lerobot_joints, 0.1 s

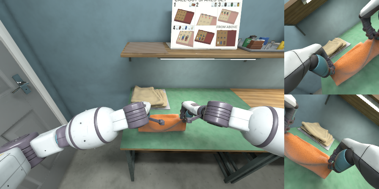R joints 86 69 -74 130 31 -63 67, 650 -249 904, 17 1 -99, 98 8 17, 0, tips 21 46 154, 28 66 156, 5 63 155. L joints 79 33 -68 127 18 -92 68, 641 -18 908, 18 -2 -98, -98 13 -18, 0, tips 20 -47 154, 27 -60 154, 6 -65 156. Torso joints 434. Base. Head 0 37. Camera 224 0 1402, 80 0 -60, 0 -100 0
{"right_j1.pos": 86.4, "right_j2.pos": 69.2, "right_j3.pos": -74.3, "right_j4.pos": 130.2, "right_j5.pos": 30.8, "right_j6.pos": -63.0, "right_j7.pos": 66.9, "right_grip.pos": 0, "right_thumb_x.pos": 21.1, "right_thumb_y.pos": 45.7, "right_thumb_z.pos": 154.0, "right_index_x.pos": 28.5, "right_index_y.pos": 66.3, "right_index_z.pos": 155.8, "right_middle_x.pos": 5.5, "right_middle_y.pos": 63.4, "right_middle_z.pos": 154.9, "left_j1.pos": 79.5, "left_j2.pos": 32.7, "left_j3.pos": -67.7, "left_j4.pos": 126.7, "left_j5.pos": 18.3, "left_j6.pos": -92.2, "left_j7.pos": 67.9, "left_grip.pos": 0, "left_thumb_x.pos": 19.5, "left_thumb_y.pos": -47.1, "left_thumb_z.pos": 154.0, "left_index_x.pos": 27.5, "left_index_y.pos": -59.5, "left_index_z.pos": 153.7, "left_middle_x.pos": 5.5, "left_middle_y.pos": -64.6, "left_middle_z.pos": 156.1, "t1.pos": 434.4, "forward.pos": 0.0, "left.pos": 0.0, "turn_left.pos": 0.0, "pan.pos": 0.0, "tilt.pos": 37.1}

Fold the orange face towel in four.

{"right_j1.pos": 87.0, "right_j2.pos": 67.5, "right_j3.pos": -73.9, "right_j4.pos": 127.2, "right_j5.pos": 33.2, "right_j6.pos": -62.2, "right_j7.pos": 64.4, "right_grip.pos": 0, "right_thumb_x.pos": 23.8, "right_thumb_y.pos": 70.4, "right_thumb_z.pos": 145.2, "right_index_x.pos": 28.6, "right_index_y.pos": 46.7, "right_index_z.pos": 147.8, "right_middle_x.pos": 6.4, "right_middle_y.pos": 56.2, "right_middle_z.pos": 150.9, "left_j1.pos": 79.8, "left_j2.pos": 32.2, "left_j3.pos": -66.7, "left_j4.pos": 123.6, "left_j5.pos": 20.0, "left_j6.pos": -90.8, "left_j7.pos": 66.7, "left_grip.pos": 0, "left_thumb_x.pos": 23.6, "left_thumb_y.pos": -72.1, "left_thumb_z.pos": 145.0, "left_index_x.pos": 28.4, "left_index_y.pos": -46.7, "left_index_z.pos": 148.1, "left_middle_x.pos": 6.1, "left_middle_y.pos": -54.3, "left_middle_z.pos": 150.4, "t1.pos": 434.4, "forward.pos": 0.1, "left.pos": 0.0, "turn_left.pos": 0.0, "pan.pos": 0.0, "tilt.pos": 37.1}
